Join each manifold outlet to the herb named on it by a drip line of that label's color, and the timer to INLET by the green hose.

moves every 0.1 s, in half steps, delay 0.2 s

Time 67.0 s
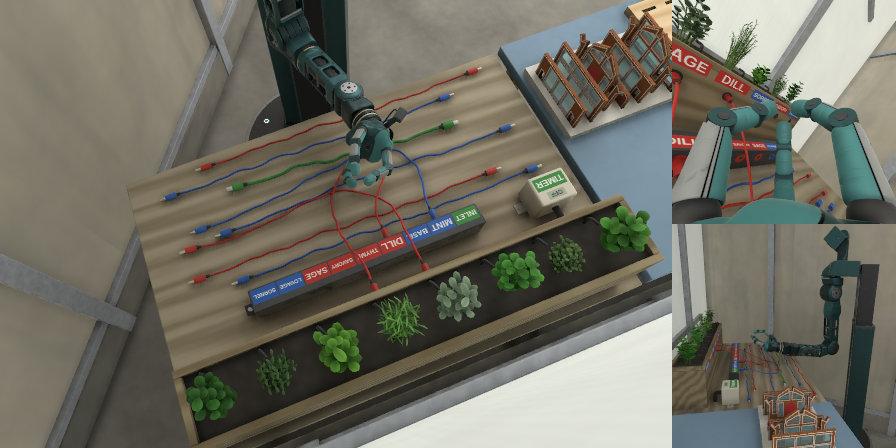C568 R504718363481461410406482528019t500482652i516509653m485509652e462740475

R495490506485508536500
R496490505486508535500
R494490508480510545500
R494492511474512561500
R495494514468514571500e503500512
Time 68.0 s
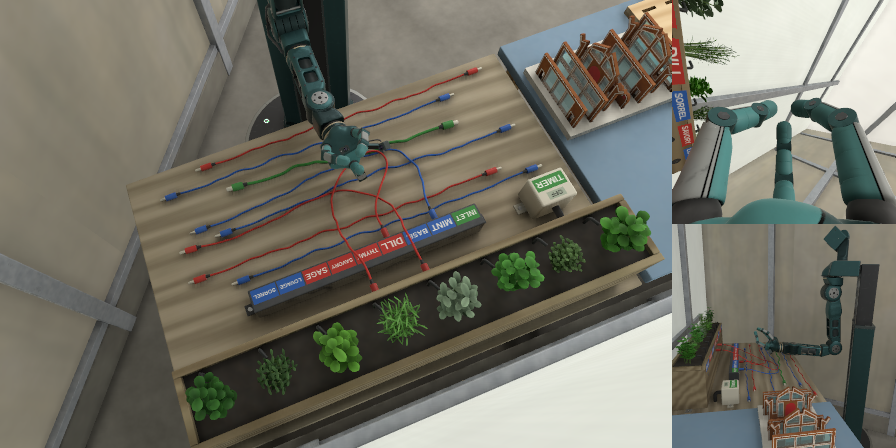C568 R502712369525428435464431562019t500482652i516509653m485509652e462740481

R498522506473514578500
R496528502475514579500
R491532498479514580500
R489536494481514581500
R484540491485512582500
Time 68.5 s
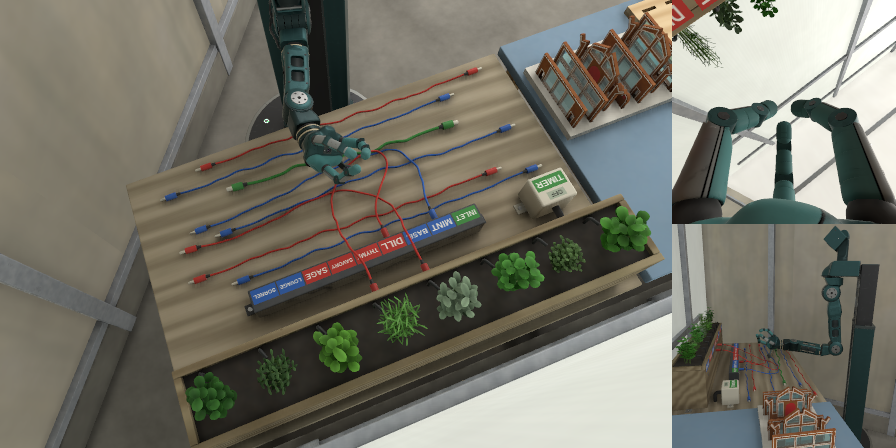C568 R503717371565446446521445581019t500482652i516509653m485509652e465740483

R477546487488512582500
R468550483494514581500
R460552480498516582500
R447550477504518581500
R435552476507520580500
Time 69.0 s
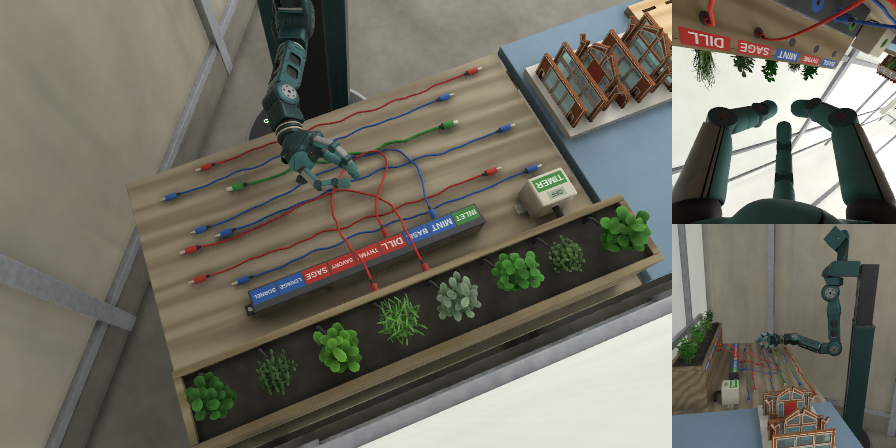C568 R498730369581495442557486581019t500482652i516509653m485509652e467740482

R423548476508524579500
R411544478511528578500
R401528482512532577500
R391514487510534576500
R388506495511536571500
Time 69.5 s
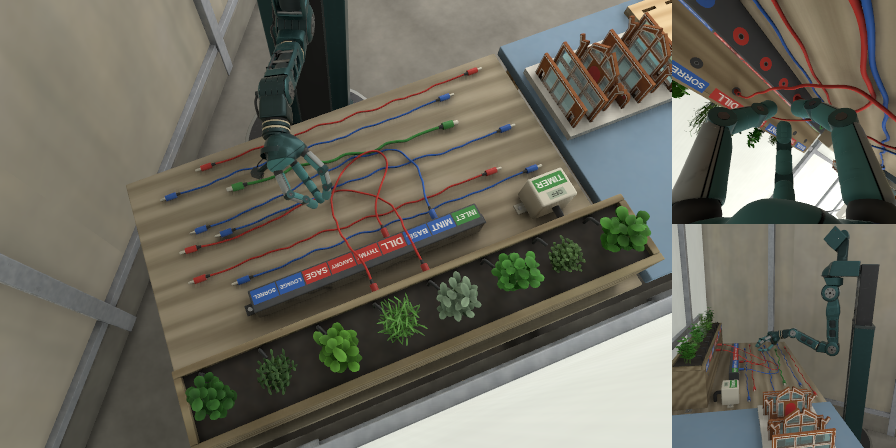C568 R480744362553548430566527570019t500482652i516509653m485509652e466740478

R390504502512536567500
R397504507514536561500
R406508511516534555500
R416512514516532548500
R425514516517530543500
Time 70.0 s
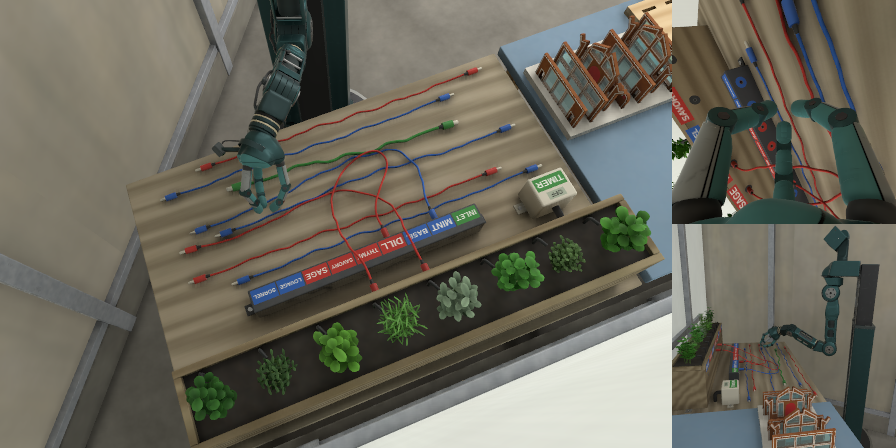C568 R451747361493571430558560555019t500482652i516509653m485509652e466740473

R436516514516524535500
R449514511512516524500
R464510508506510515500
hold
hold
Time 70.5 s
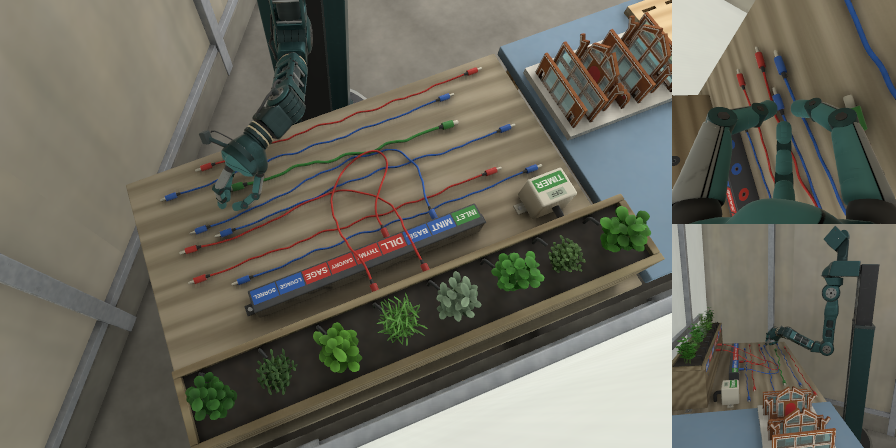C568 R432750365455570445548571552019t500482652i516509653m485509652e466741470

hold
hold
R496506492501514498500
R491508483501530498500
R489508479500540500500
R489508479500542500500
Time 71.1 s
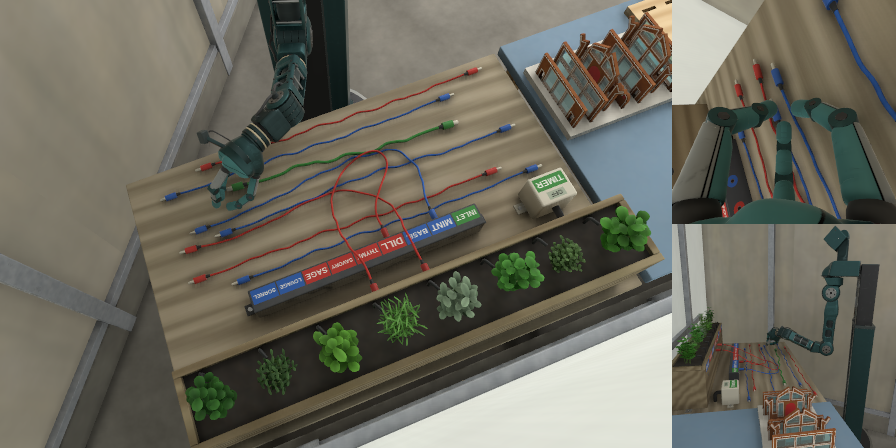C568 R429751365450570448549572550019t500482652i516509653m485509652e466740468

R487508480500540500500
R487508480500540500500
R487508480500540500500
R489508479500540500500
R489508479501540498500
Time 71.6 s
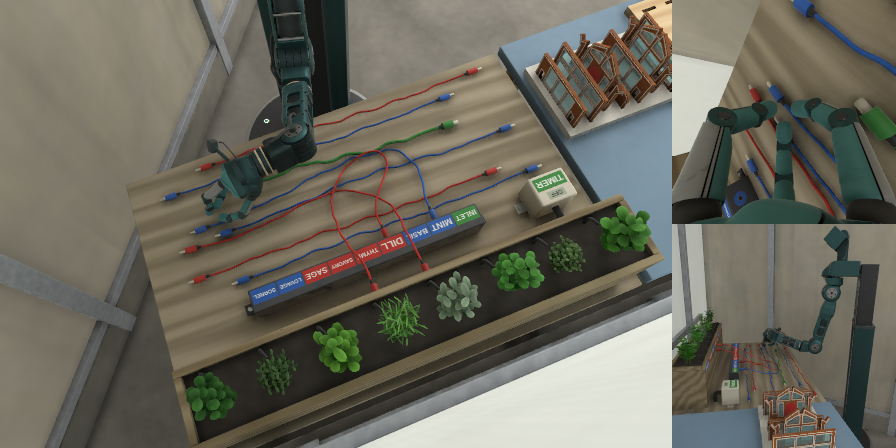C568 R425753361436570469563572530019t500482652i516509653m485509652e468738449

R487508480503540500500
R487508480501540498500
R486510482500536500500
R486518489500522500500
R485528496
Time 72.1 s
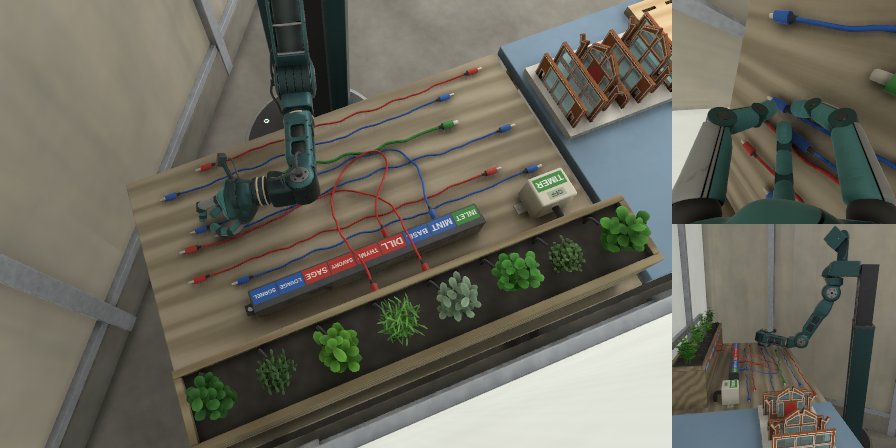C568 R422755357429570491569572509019t500482652i516509653m485509652e470729427

R489528502501502498500
R494520501
hold
hold
Ri498499500m502499501
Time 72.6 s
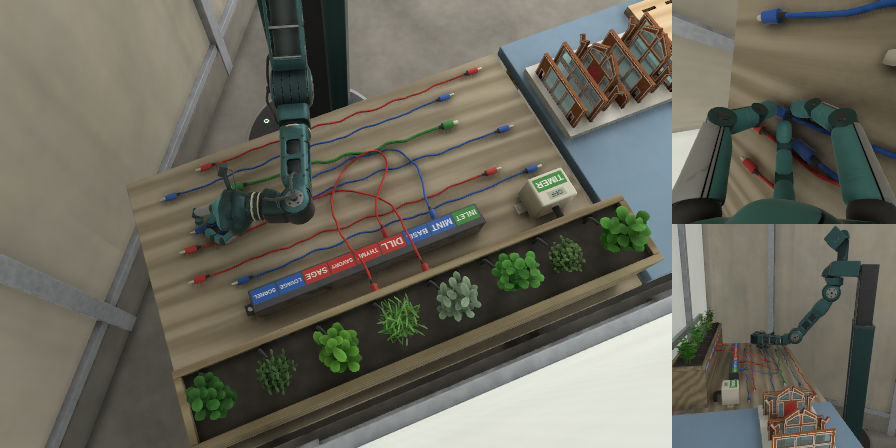C568 R419760355428570501570572498017t500482652i515509652m487508652e469724419

Ri481489492m518489492
Ri482490493m517490493
R499506502i488493495m512493495
Ri490495495m510496496
Ri490495495m510496495
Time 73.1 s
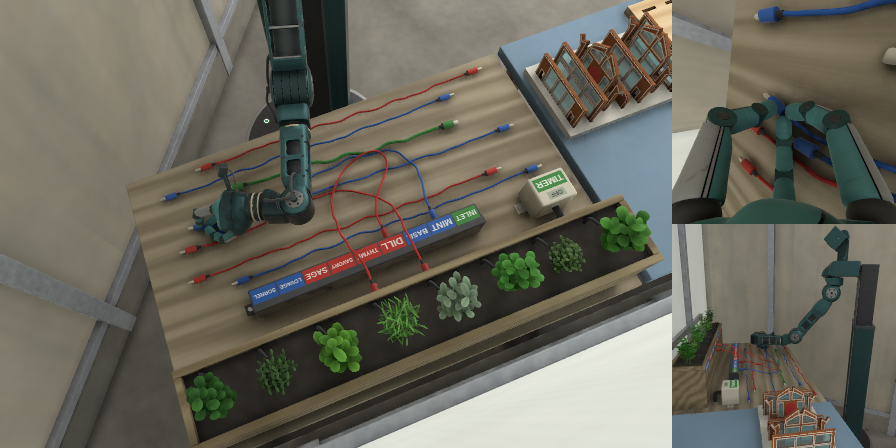C568 R419761355429570501570571499008t500482652i509505652m493504651e469724419

Ri490496495m510496495
Ri490496495m510496495
Ri490496495m510496495
Ri491496496m510496495
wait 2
R502490501
R504472501
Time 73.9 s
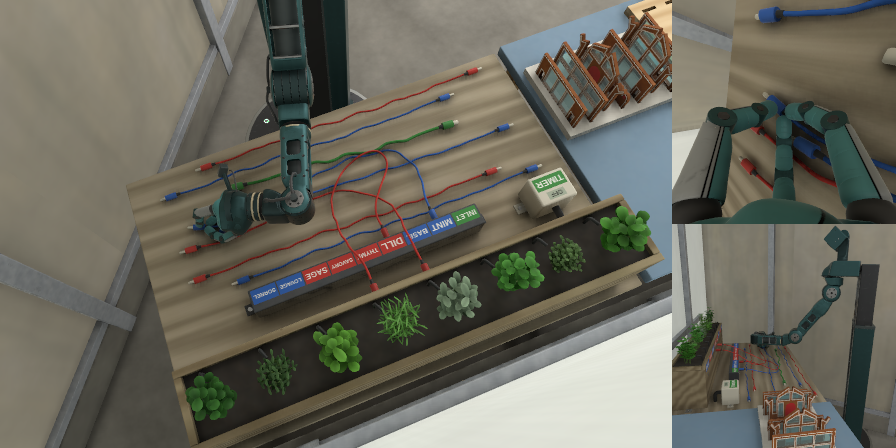C568 R419761355428570501570572499008t500482652i509505652m492504652e469724419

R510448500
R514438501m512493494
R512456501m513492493
Rm514492493
R501498498
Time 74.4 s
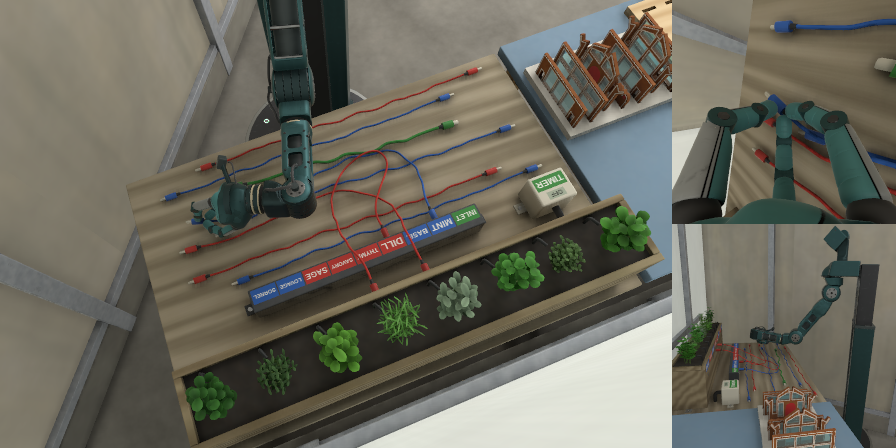C568 R421751355429570501570571499008t500482652i510506653m493504652e469725420

Ri489494494m512493494
R506496499500498500500
R528478499500490500500
R557454498499482502500
R584436496499472502500
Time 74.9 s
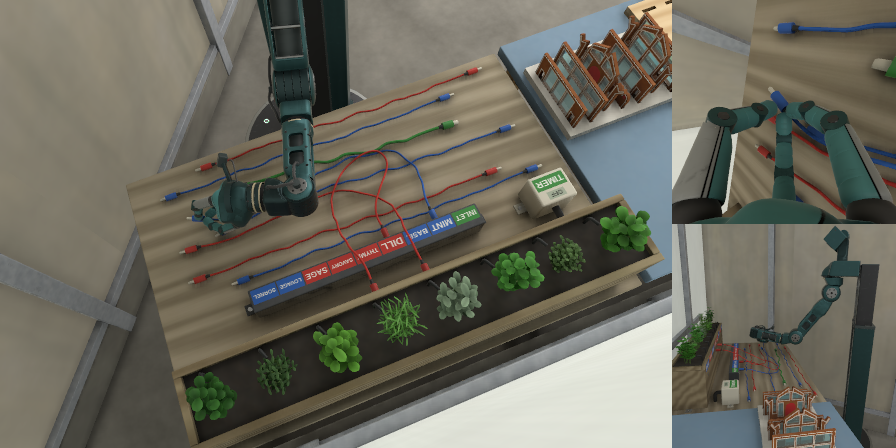C568 R422749355429570500570571500006t500482652i510506653m496502653e470725420

R598432497500462500500
R611444497500454500500
R618464497500450500500
R618482497500448500500
R614490496500448500500
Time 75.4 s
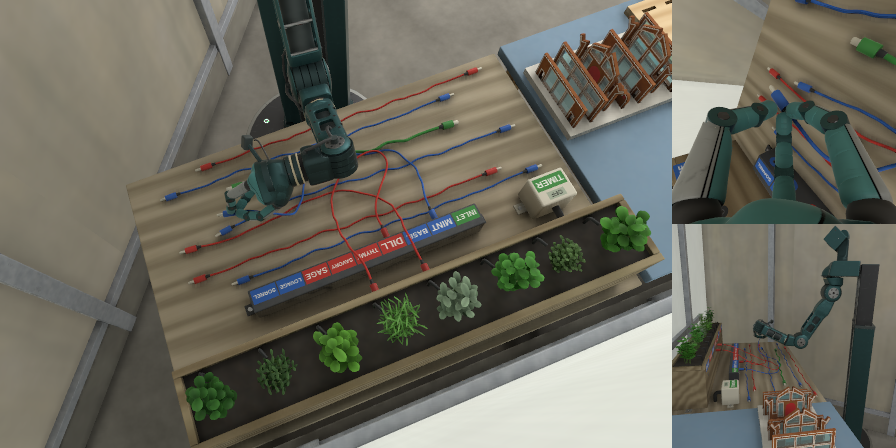C568 R443735354431570481567572518006t500482652i510506653m496502653e478729428

R609494495500448500500
R606496496500448500500
R604496496500448500500
R602496495500448500500
R599496495500448500500
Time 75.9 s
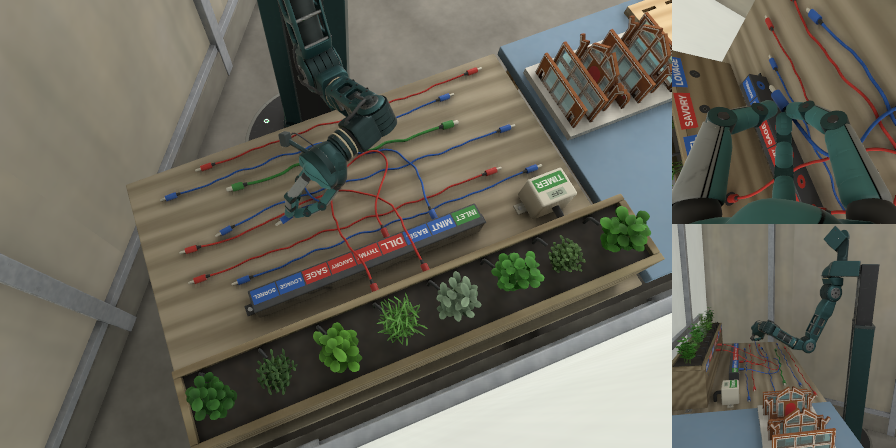C568 R473732352446570452552572546006t500482652i510506653m496502653e483733439

R599496495500446500500
R599496495498446499500
R602494495498448499500
R606494493500448500500
R612494492500446500500
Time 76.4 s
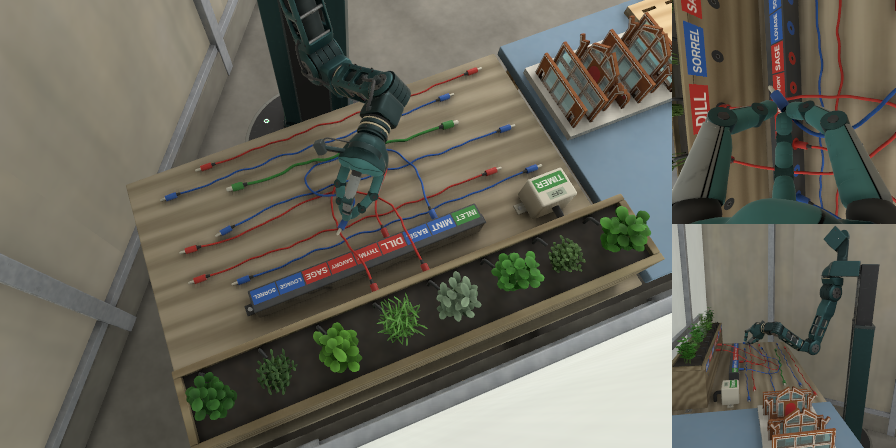C568 R502731350476569432522572565006t500482652i510506653m496502653e484735446

R616496493501446498500
R620496491500448497500
R618494490498452499500
R614498486500458500500
R600502481500466500500
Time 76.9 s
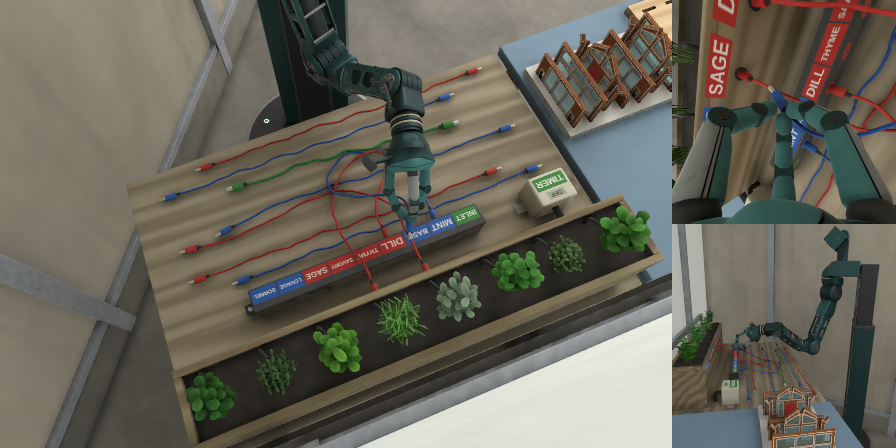C568 R532730348509569428491572569006t500482652i510506653m496502653e487734446

R581508473501474498500
R559512472501484498500
R541512473501492498500
R522508484498496499500
hold
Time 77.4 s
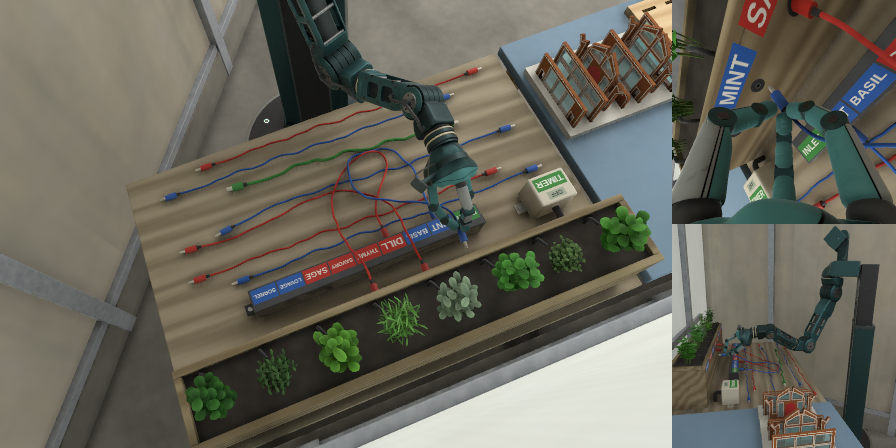C568 R555731343525569433475572565006t500482652i510506653m496502653e494730439

hold
hold
R500500500
hold
R501500496502492501500
R502498491504482501500
